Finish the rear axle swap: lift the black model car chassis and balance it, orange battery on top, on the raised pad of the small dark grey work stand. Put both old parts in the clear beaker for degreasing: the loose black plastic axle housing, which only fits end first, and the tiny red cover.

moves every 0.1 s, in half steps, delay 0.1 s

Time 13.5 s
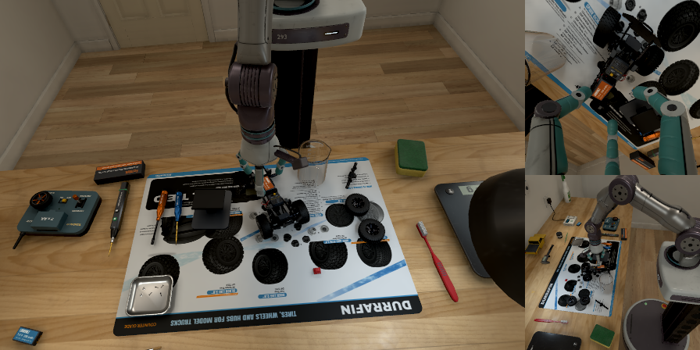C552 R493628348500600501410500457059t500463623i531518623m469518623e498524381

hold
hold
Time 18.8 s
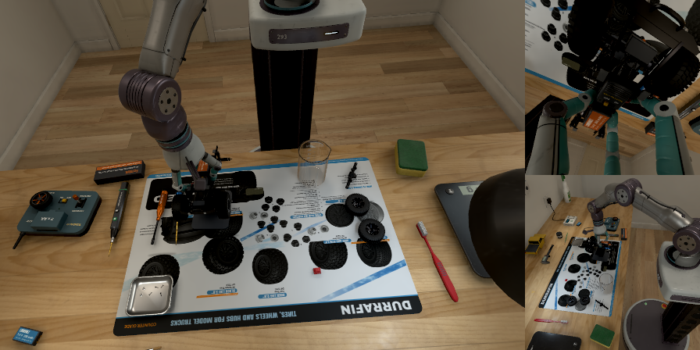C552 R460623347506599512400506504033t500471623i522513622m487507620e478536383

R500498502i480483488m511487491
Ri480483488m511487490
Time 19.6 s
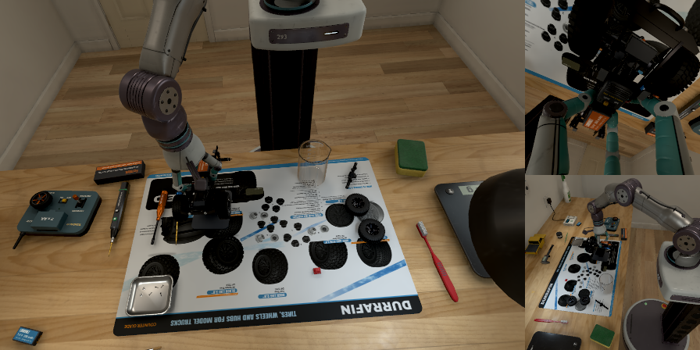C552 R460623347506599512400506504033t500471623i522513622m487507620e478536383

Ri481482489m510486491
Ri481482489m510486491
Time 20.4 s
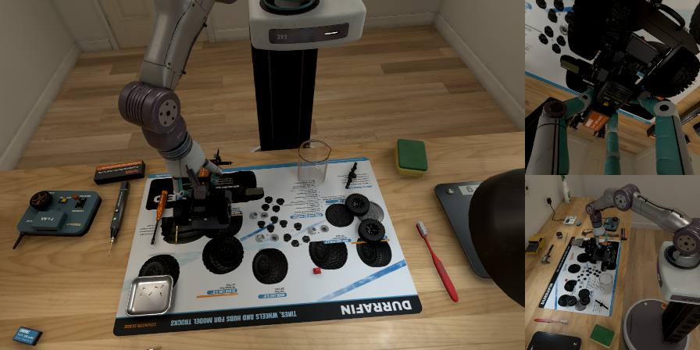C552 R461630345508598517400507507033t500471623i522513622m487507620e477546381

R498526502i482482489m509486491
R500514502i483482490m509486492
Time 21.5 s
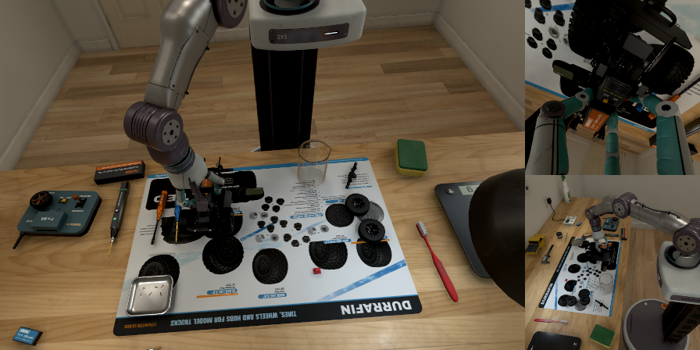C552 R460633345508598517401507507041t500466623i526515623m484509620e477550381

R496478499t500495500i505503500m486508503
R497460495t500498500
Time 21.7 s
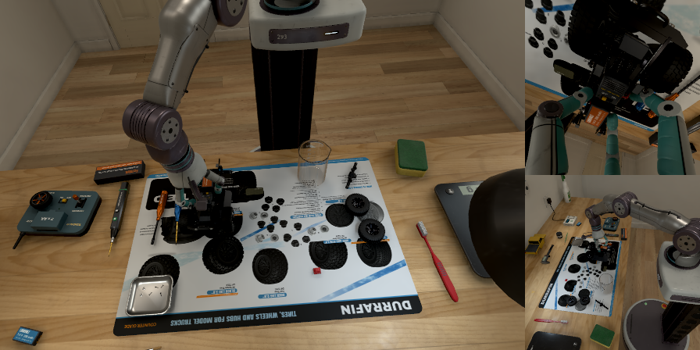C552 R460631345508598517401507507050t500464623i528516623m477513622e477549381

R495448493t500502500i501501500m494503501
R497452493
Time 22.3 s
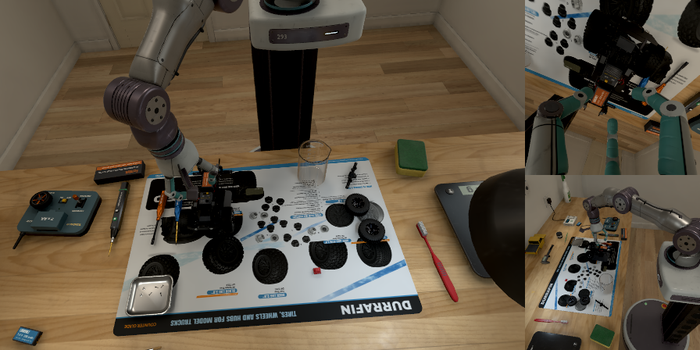C552 R459622343508598517401507507055t500466623i530517623m471517623e477545381

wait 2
Rt500496501i503502501m496503502
Rt500485503i513507502m486508503
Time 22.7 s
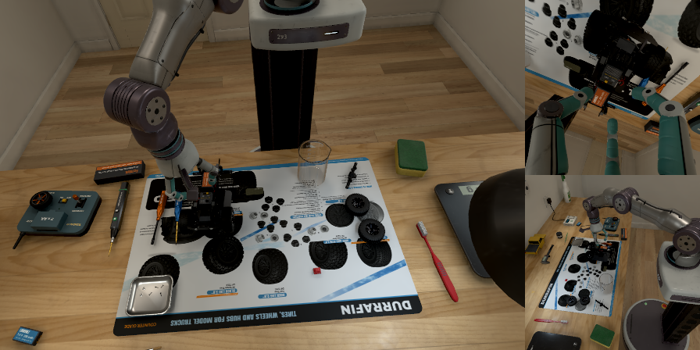C552 R459622343508598517401507507056t500465623i530517624m471517623e478545381

Rt500477502i523513501m477514502
Rt500473500i526515499m474515499
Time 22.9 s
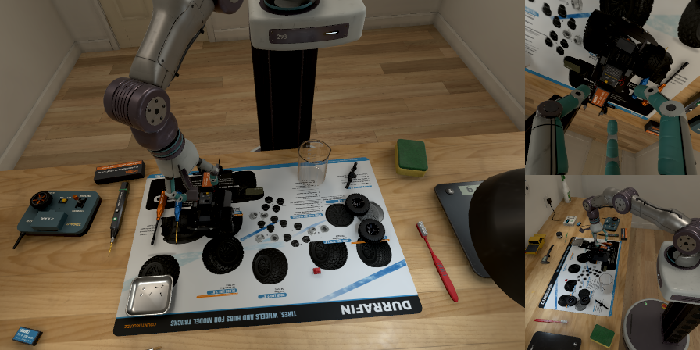C552 R459622343508598517401507507080t500453626i540523626m460523626e478545381

Rt500481498
Rt500487497
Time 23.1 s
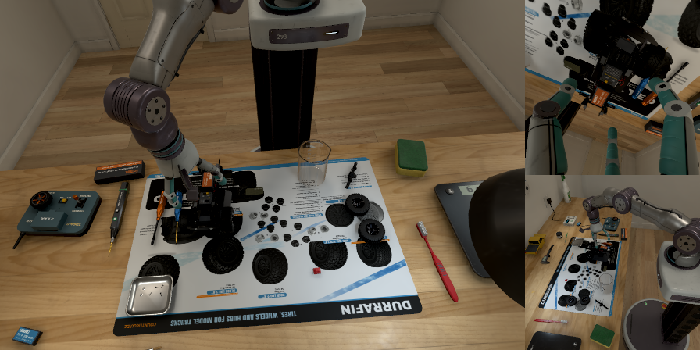C552 R459622343508598517401507507118t500435625i557533624m443533624e478545381

hold
Rt500497499
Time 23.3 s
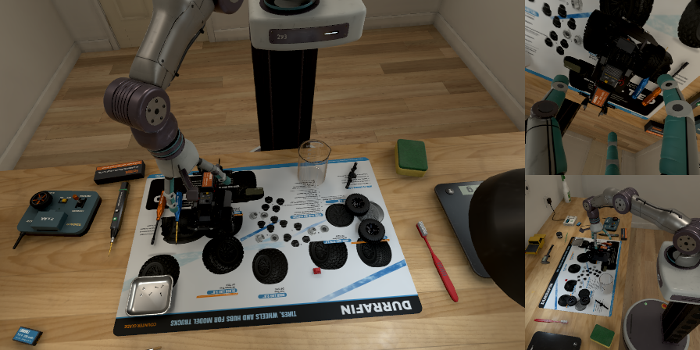C552 R459622343508598517401507507119t500432623i559534624m441534624e478545381

hold
R502498502t500504500i497498499m503498499
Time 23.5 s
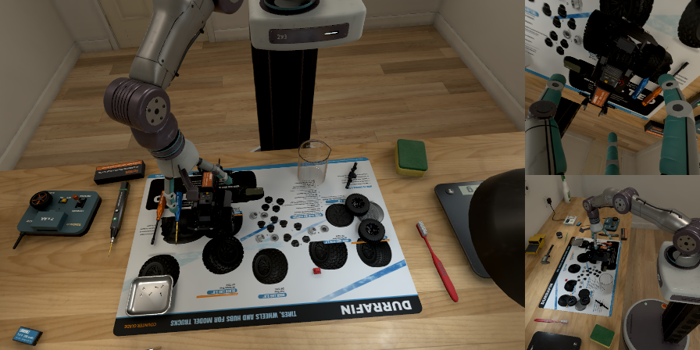C552 R459622343508598517401507507119t500431623i559534624m441534624e478545381

R511498506500498500500t500513500i490494499m510494499
R526498511498494500500
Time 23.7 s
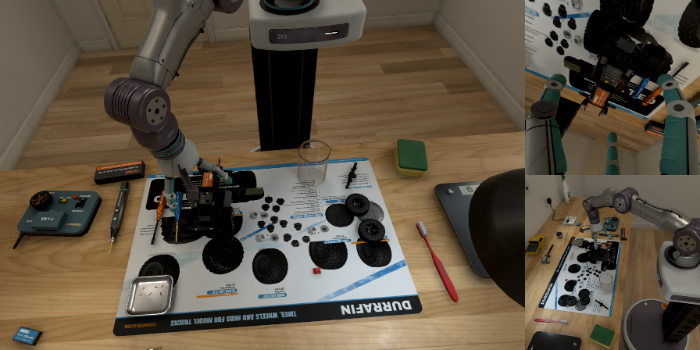C552 R460622343508598517400507507113t500436624i555532624m445532624e478544381

R553498519496486501500t500510500i491495500m510495500
R578496528496478501500t500506500i490494500m510494500
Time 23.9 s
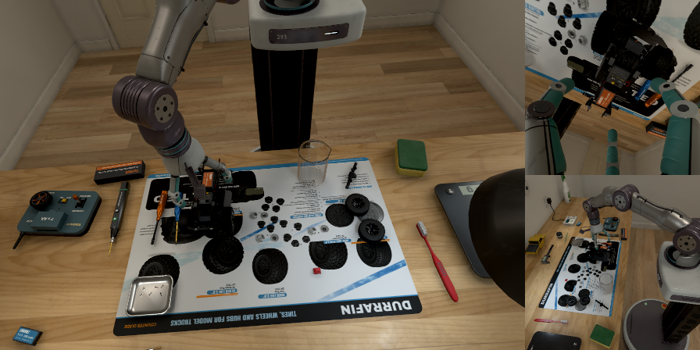C552 R467622345507599516400507500097t500445623i548528623m453527623e481538381

R597494536496472501500t500505500i489494500m511494500
R606494540496468501500t500505499i490494499m510494498
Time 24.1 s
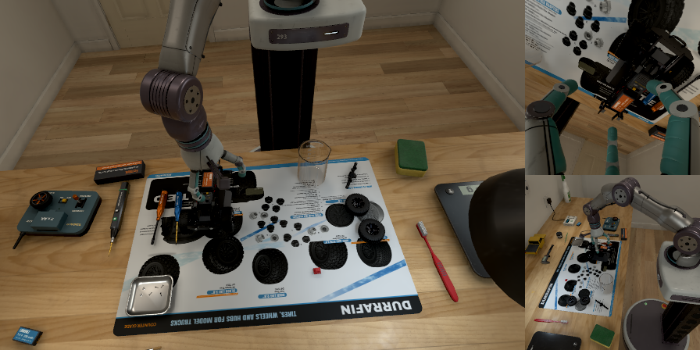C552 R475621348505599515401507492087t500447624i543525623m458524623e486530382

R610496542494466501500t500506500i490494495m510494494
R610496542494464501500t500507500i489494491m511494490
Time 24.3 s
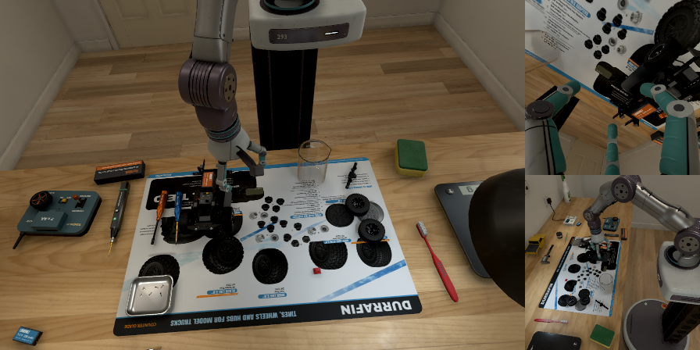C552 R489621353503599512403506477072t500452623i535520621m466520620e493523382

R606496541496462499500t500508499i489494489m511494490
R602496541496462499500t500509496i490495492m510494493
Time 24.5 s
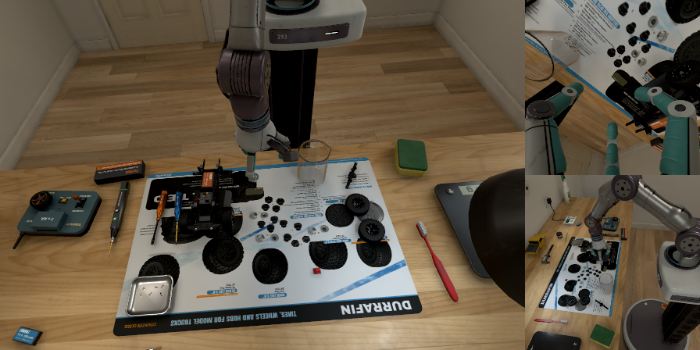C552 R498621356502599511406505467061t500455623i529517615m471517614e501518384

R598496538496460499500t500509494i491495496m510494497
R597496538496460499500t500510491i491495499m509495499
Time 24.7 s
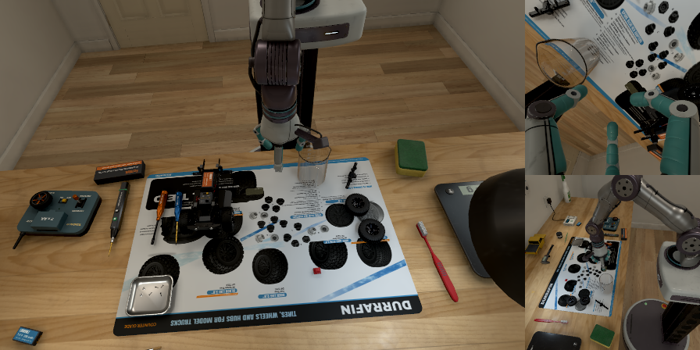C552 R511620361500600509413504451046t500463619i523513612m478513612e508515385

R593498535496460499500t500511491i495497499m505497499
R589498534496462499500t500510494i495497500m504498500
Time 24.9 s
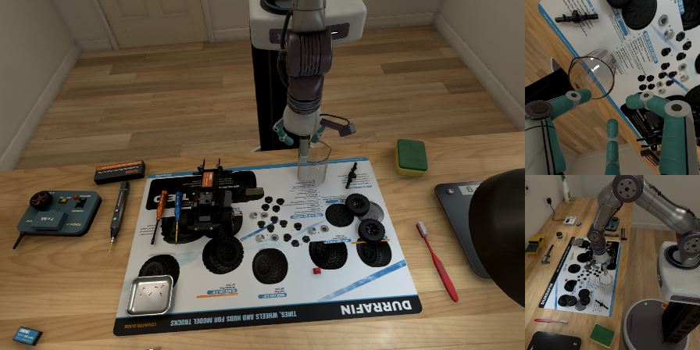C552 R521620365499600507421504439036t500470613i519511611m481511611e516513386

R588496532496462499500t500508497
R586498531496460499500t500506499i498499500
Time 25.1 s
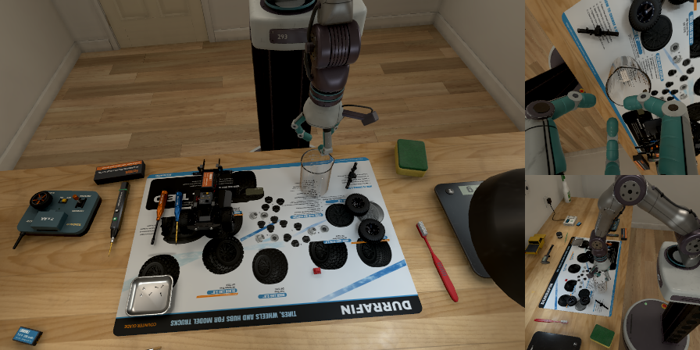C552 R528620368499600506427503432031t500474611i518510611m482510611e523512388

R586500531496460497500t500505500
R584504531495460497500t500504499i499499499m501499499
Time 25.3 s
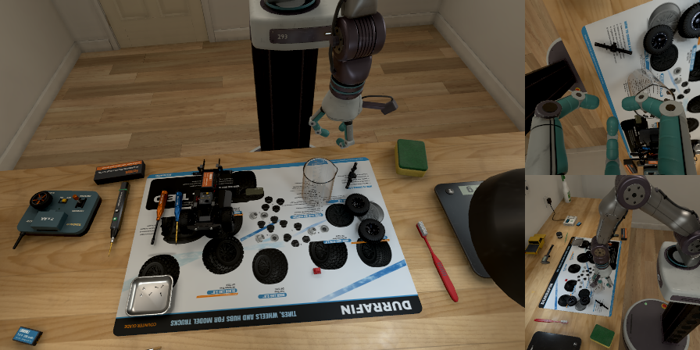C552 R537620371498600504438502422028t500477611i517510611m483510611e529511391

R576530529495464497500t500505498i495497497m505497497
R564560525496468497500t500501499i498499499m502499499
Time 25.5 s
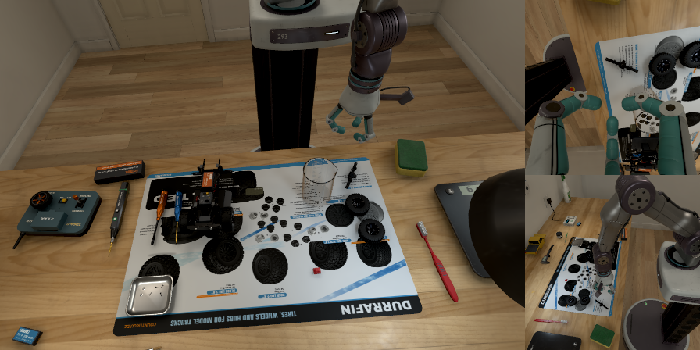C552 R547624375499600502451501413022t500480610i515509610m485508610e536512392

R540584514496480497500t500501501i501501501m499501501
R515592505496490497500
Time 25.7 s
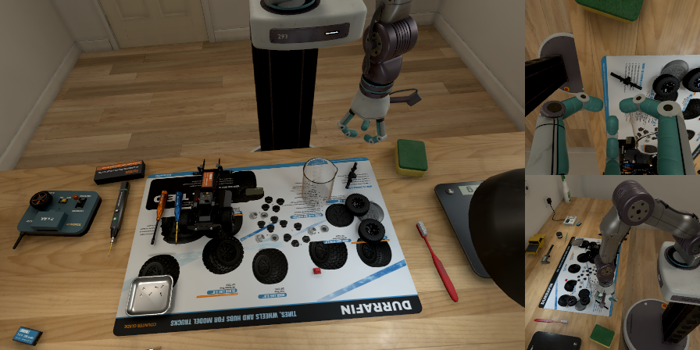C552 R550633376499600501457500410023t500480611i515509611m485509611e541519390

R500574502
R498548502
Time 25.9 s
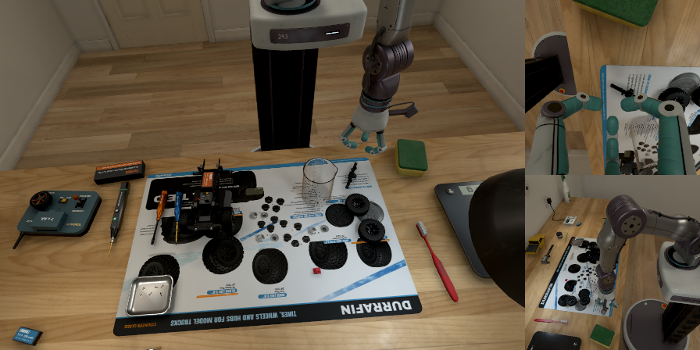C552 R550639376500600500458500409025t500480611i516510611m484509611e543526387

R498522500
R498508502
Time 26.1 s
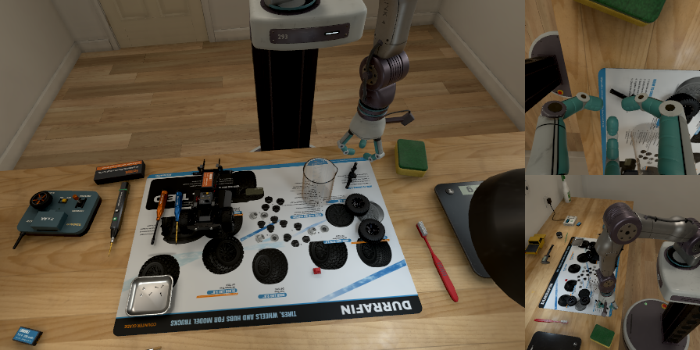C552 R550642376500600500458500409025t500480611i517510611m483510611e544529386

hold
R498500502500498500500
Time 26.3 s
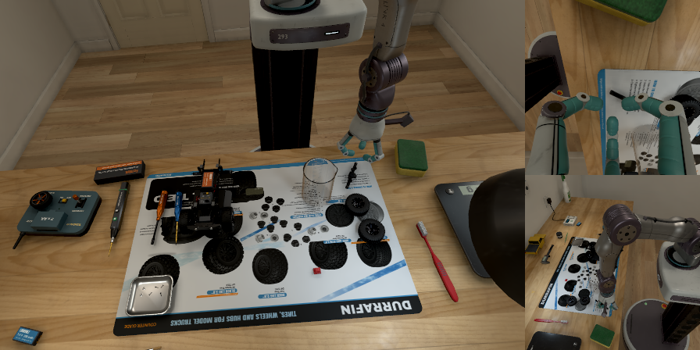C552 R550642376500600500458500409025t500480611i517510611m483510611e544529386

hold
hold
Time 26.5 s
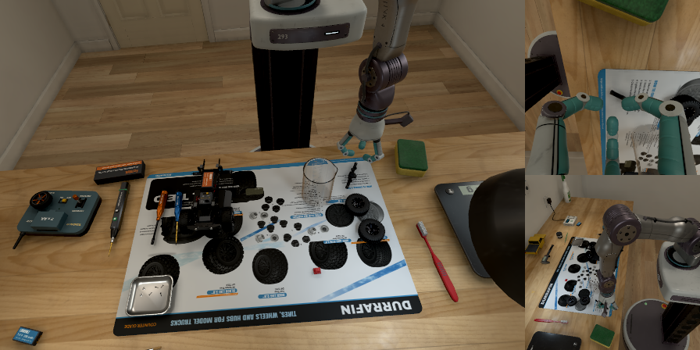C552 R550642376500600500458500409025t500480611i517510611m483510611e544529386

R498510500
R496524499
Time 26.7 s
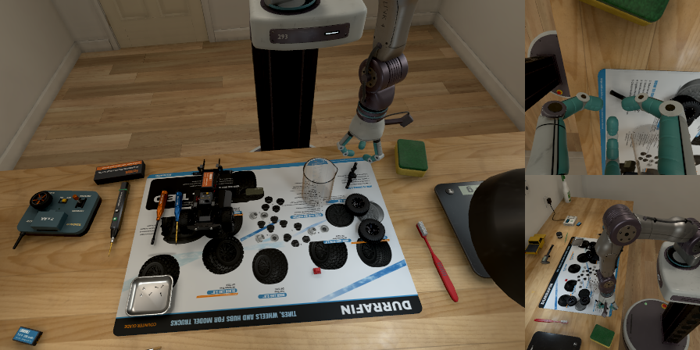C552 R550643376500600500458500409025t500480611i517510611m483510611e544530386

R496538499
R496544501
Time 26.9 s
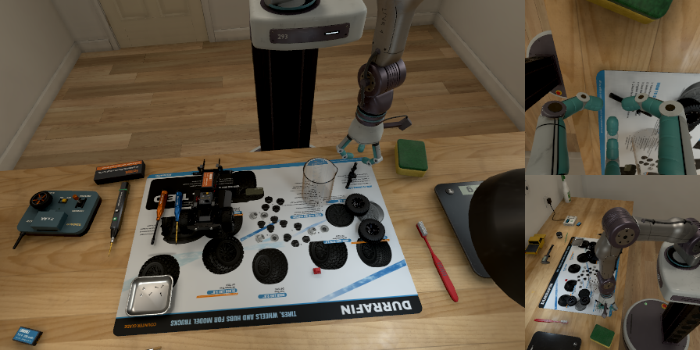C552 R550646376500600500458500409025t500480611i517510611m483510611e544534384

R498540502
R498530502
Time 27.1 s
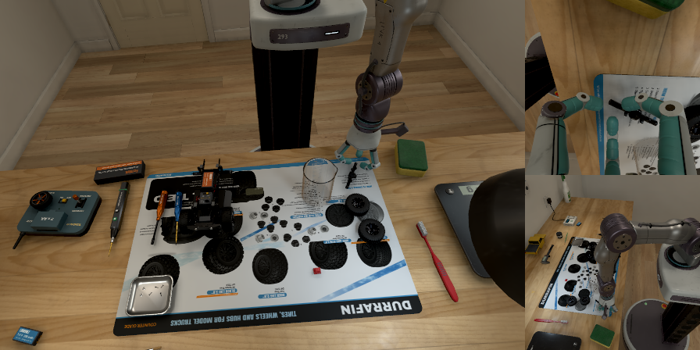C552 R550651376500600500458500409025t500480611i517510611m483510611e545538383

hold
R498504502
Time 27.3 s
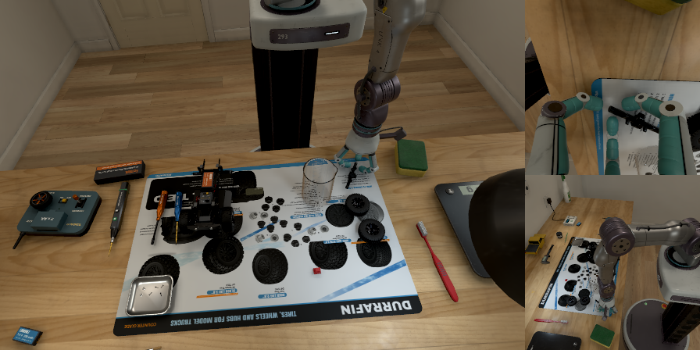C552 R550653376500600500458500409025t500481611i517510611m484509611e545539383

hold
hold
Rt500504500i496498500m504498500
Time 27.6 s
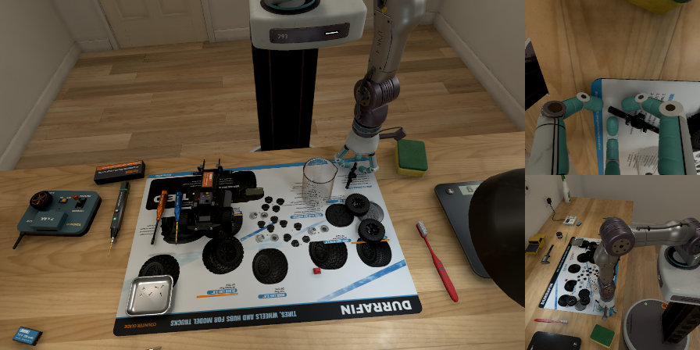C552 R550653376500600500458500409025t500481611i517510611m484509611e545539383

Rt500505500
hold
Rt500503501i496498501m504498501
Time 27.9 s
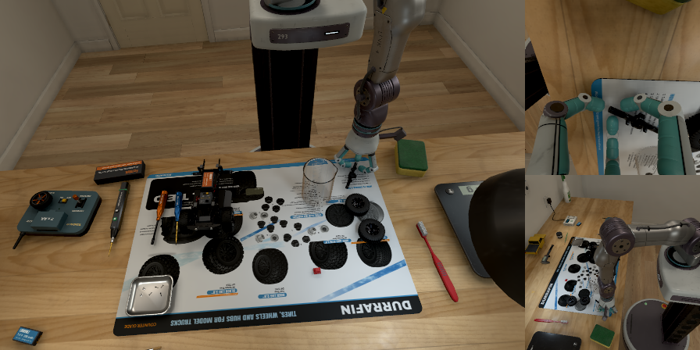C552 R550653376500600500458500409018t500484610i514508610m486508610e545540383

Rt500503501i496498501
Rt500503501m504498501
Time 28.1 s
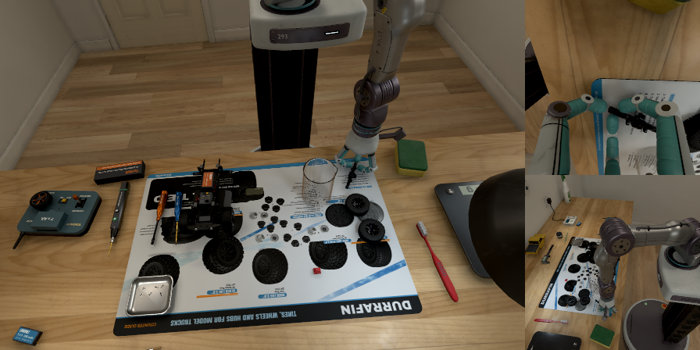C552 R550653376500600500458500409014t500486611i512507611m488507611e545540383

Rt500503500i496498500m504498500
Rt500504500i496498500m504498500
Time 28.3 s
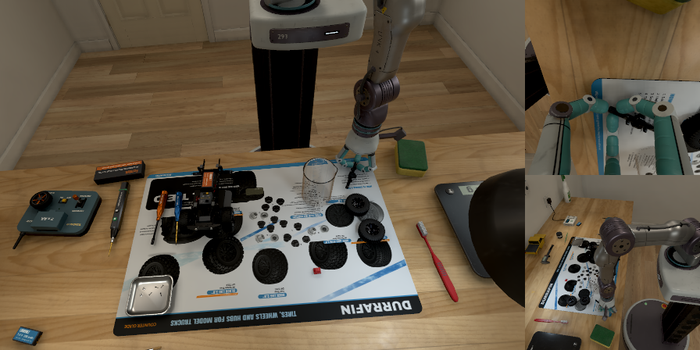C552 R550653376500600500458500409010t500488611i510506611m490506611e545540383

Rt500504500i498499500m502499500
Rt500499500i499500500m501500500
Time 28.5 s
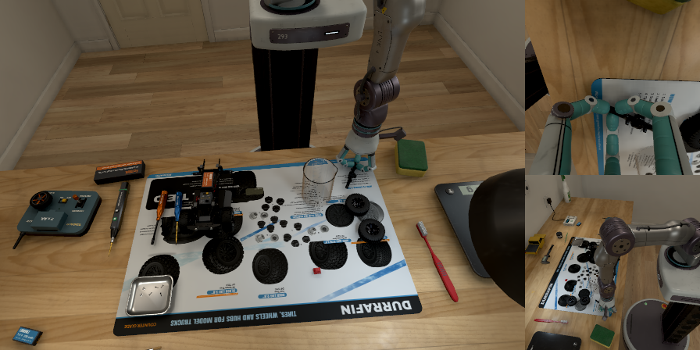C552 R550653376500600500458500409006t500490611i509505611m491505611e545539383

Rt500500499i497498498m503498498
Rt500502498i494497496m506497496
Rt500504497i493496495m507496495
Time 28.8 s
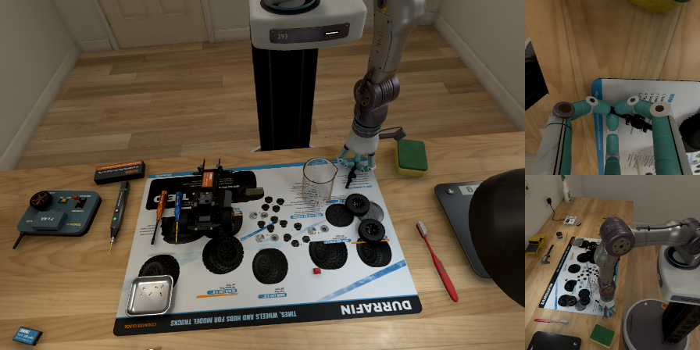C552 R550653376500600500458500409006t500490610i509505610m492505610e545540383

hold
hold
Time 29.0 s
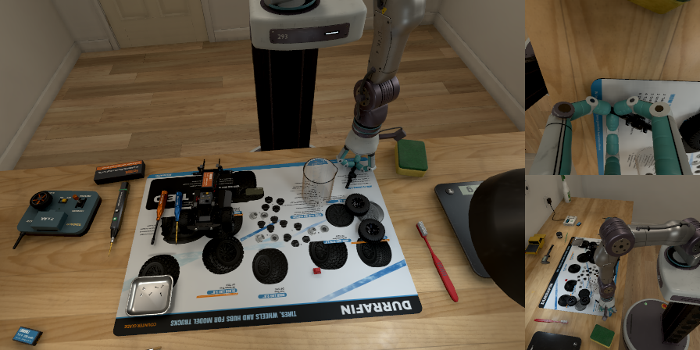C552 R550653376500600500458500409005t500491610i508505610m492505610e545540383

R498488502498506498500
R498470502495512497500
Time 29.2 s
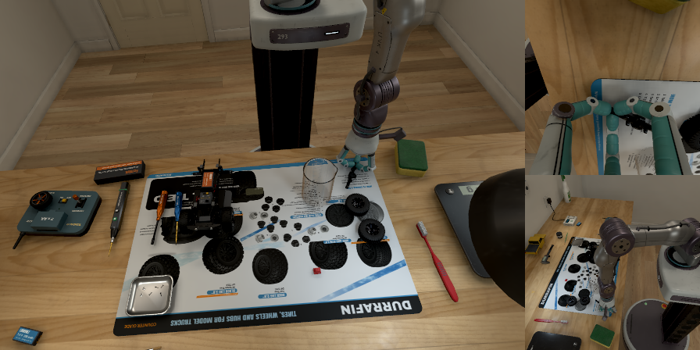C552 R550653376500600500458500409005t500491609i508505610m492505610e545539383

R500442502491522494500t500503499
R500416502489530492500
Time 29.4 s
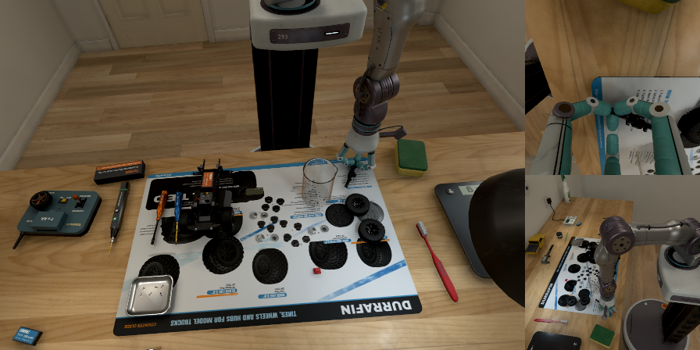C552 R550647376502600496451498413005t500491609i508505610m492505610e544534384

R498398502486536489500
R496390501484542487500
